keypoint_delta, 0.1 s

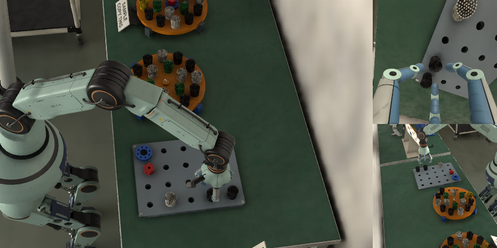R 126 1554 739, 0 100 0, -4 0 100, 50, tips 0 -33 146, 29 16 147, -28 16 146. Base. Camera 1649, 2 85 53, 100 -3 0

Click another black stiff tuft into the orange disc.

R499500501501500495501500504i500500500m500500500
